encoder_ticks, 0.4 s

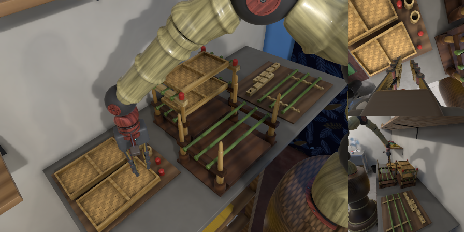R joints -31 16 32 87 -1 45 54, 530 300 138, 0 -1 -100, -38 -92 1, 25. Torso joints 242. Base. Camera 25 516 811, 60 -44 -67, -66 -74 -10
1694,2235,2415,3035,2041,2554,2663,25,242,0,0,2048

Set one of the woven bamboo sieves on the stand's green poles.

1662,2354,2385,2916,2047,2579,2492,26,242,0,0,2048
